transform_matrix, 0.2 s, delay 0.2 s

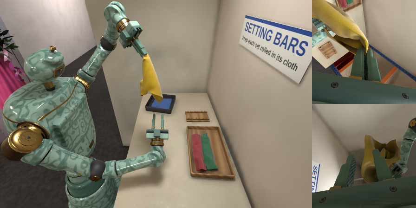R 565 31 258, 3 83 55, -100 3 1, 32. L 514 62 587, 57 -41 -71, 63 -33 70, 3. Base. Camera 616 -607 786, -8 82 -57, 100 5 -5
right matrix: 0.004 -0.999 0.032 0.565 0.555 0.029 0.831 0.031 -0.832 0.015 0.555 0.258; gripper: 0.032
left matrix: 0.526 0.633 0.568 0.514 0.847 -0.333 -0.414 0.062 -0.073 0.699 -0.711 0.587; gripper: 0.003
base: 0.000 0.000 0.000

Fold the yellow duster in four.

right matrix: -0.056 -0.997 -0.052 0.564 0.636 -0.076 0.768 0.084 -0.770 0.010 0.639 0.284
left matrix: 0.527 0.633 0.568 0.515 0.847 -0.333 -0.415 0.063 -0.073 0.699 -0.711 0.587; gripper: 0.001
